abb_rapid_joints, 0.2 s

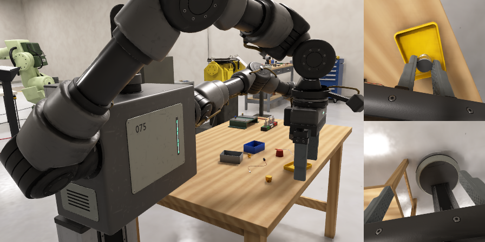R joints 139 -12 -116 87 -54 50 -166, 452 70 316, 0 0 -100, 0 -100 0, 110. L joints -32 104 -8 60 -59 30 113, 292 811 63, 1 0 -100, 66 -75 1, 25. Torso joints 684. Base. Camera 559 -548 553, -53 81 -23, 84 54 -4
T_ROB_R: MoveAbsJ [139.5,-11.6,-115.6,86.8,-54.1,50.1,-166.4], vmax, fine, tool0;
T_ROB_R: g_MoveTo 110.0;
T_ROB_L: MoveAbsJ [-31.6,103.8,-7.7,59.6,-59.2,29.9,112.6], vmax, fine, tool0;
T_ROB_L: g_MoveTo 24.7;
Set_torso [683.7];
Set_base [0.0,0.0,0.0];

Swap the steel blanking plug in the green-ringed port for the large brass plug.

T_ROB_L: MoveAbsJ [-32.5,102.1,-7.1,60.7,-57.8,27.9,113.3], vmax, fine, tool0;
T_ROB_L: g_MoveTo 0.5;
